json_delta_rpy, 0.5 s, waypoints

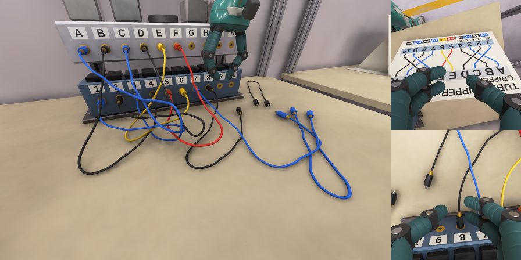R 517 -223 112, -2 6 -100, 3 100 6, 22, tips 0 -20 146, 12 19 146, -12 19 147. L 264 454 362, -1 1 -100, 30 95 1, 27, tips 0 22 146, 12 -21 147, -12 -21 147. Base. Head -20 35. Camera 190 -30 199, 77 -28 -58, -34 -94 0

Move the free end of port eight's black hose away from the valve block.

{"right": {"position": {"x": -9.8, "y": -31.9, "z": -4.5}, "rotation": {"roll": -2.1, "pitch": -0.3, "yaw": -18.0}, "grip": 0.20, "thumb": {"thumb_x": 0.0, "thumb_y": -0.9, "thumb_z": 0.0}, "index": {"index_x": 0.0, "index_y": 2.0, "index_z": 0.0}, "middle": {"middle_x": 0.0, "middle_y": 1.0, "middle_z": 0.0}}, "left": {"position": {"x": 0.4, "y": 0.0, "z": 0.2}, "thumb": {"thumb_x": 0.0, "thumb_y": -0.7, "thumb_z": 0.0}, "index": {"index_x": 0.0, "index_y": 0.7, "index_z": -0.1}, "middle": {"middle_x": 0.0, "middle_y": -0.1, "middle_z": -0.1}}, "base": {"forward": 0.1, "left": 0.0, "turn_left": 0.0}}
